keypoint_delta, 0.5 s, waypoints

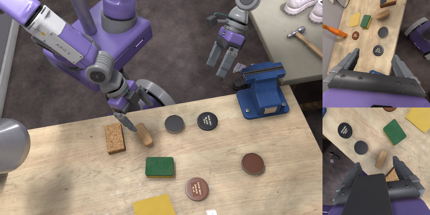R -146 771 445, 35 92 -17, -49 3 -87, 94. L 110 713 577, -42 75 -52, -19 49 85, 94. Camera 920, -9 85 52, 99 10 0

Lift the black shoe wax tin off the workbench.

R533571534544468488562466479 L497567503457426393568427461
